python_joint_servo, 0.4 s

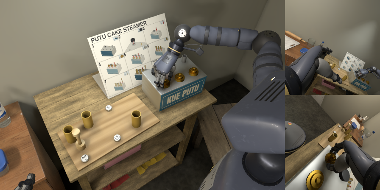R joints 110 73 -113 97 129 -69 -68, 470 -331 135, 0 0 -100, 13 99 0, 39, tips 15 19 124, 24 74 125, 6 73 125, -10 41 64, -21 39 58. L joints 28 42 49 133 100 -97 73, 350 292 401, 22 -92 -32, -97 -18 -15, 96, tips 15 12 123, 21 -106 124, 4 -106 125, -13 -107 122, -28 -104 102. Torso joints 623. Camera 133 315 859, 38 -54 -75, -80 -59 2
right.servo_j([1.917, 1.278, -1.976, 1.694, 2.257, -1.201, -1.193])
right.gripper.move(0.039)
right.move_thumb(0.015, 0.019, 0.124)
right.move_index(0.024, 0.074, 0.125)
right.move_middle(0.006, 0.073, 0.125)
right.move_ring(-0.010, 0.041, 0.064)
right.move_little(-0.021, 0.039, 0.058)
left.servo_j([0.488, 0.738, 0.848, 2.328, 1.750, -1.685, 1.281])
left.gripper.move(0.096)
left.move_thumb(0.015, 0.012, 0.123)
left.move_index(0.021, -0.106, 0.124)
left.move_middle(0.004, -0.106, 0.125)
left.move_ring(-0.013, -0.107, 0.122)
left.move_little(-0.028, -0.104, 0.102)
torso.move(0.623)

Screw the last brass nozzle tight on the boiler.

right.servo_j([1.961, 1.409, -1.985, 1.888, 1.992, -0.981, -0.641])
right.gripper.move(0.023)
right.move_thumb(0.018, 0.041, 0.119)
right.move_index(0.023, 0.064, 0.123)
right.move_middle(0.006, 0.063, 0.122)
right.move_ring(-0.010, 0.041, 0.059)
right.move_little(-0.020, 0.039, 0.055)
left.servo_j([0.488, 0.739, 0.848, 2.329, 1.750, -1.686, 1.282])
